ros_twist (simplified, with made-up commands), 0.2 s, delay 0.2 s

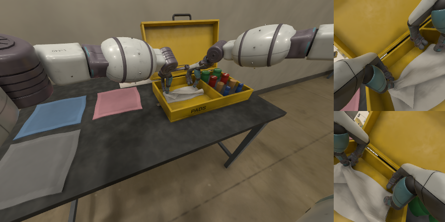R 843 -454 53, 0 1 -100, 99 16 0, 28, tips 21 34 153, 30 82 155, 5 83 154. L 847 -267 41, 0 -1 -100, -98 18 0, 0, tips 23 -47 154, 31 -66 156, 6 -66 151. Base. Head -22 42. Camera 256 -31 434, 69 -28 -67, -37 -93 0

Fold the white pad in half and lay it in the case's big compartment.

right_twist: {linear: {x: -0.010, y: 0.002, z: -0.032}, angular: {x: 0.00, y: 0.00, z: 0.00}}
right_gripper: {position: 0.028}
right_thumb: {thumb_x: 0.000, thumb_y: 0.000, thumb_z: 0.000}
right_index: {index_x: 0.000, index_y: 0.000, index_z: 0.000}
right_middle: {middle_x: 0.000, middle_y: 0.000, middle_z: 0.000}
left_twist: {linear: {x: 0.000, y: 0.000, z: 0.000}, angular: {x: 0.00, y: 0.00, z: 0.00}}
left_gripper: {position: 0.000}
left_thumb: {thumb_x: 0.000, thumb_y: 0.000, thumb_z: 0.000}
left_index: {index_x: 0.000, index_y: 0.000, index_z: 0.000}
left_middle: {middle_x: 0.000, middle_y: 0.000, middle_z: 0.000}
cmd_vel: {linear: {x: 0.000, y: 0.000}, angular: {z: 0.00}}
head: {pan: 0.00, tilt: 0.00}
